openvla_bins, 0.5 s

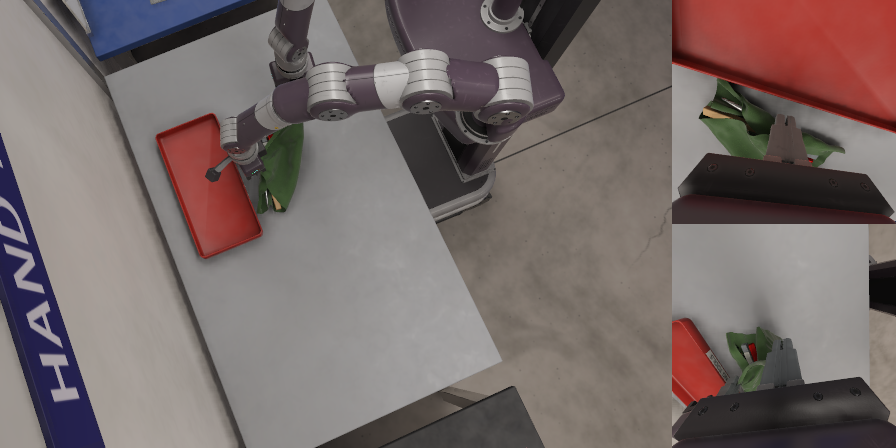R -92 -313 1435, 1 22 98, 96 -28 5, 2. L -204 -135 1488, 1 22 98, -50 -84 20, 2. Base. Camera 1462, -1 -22 -98

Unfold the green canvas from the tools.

128 128 128 128 128 128 0 168 142 87 127 117 80 1 128 128 128
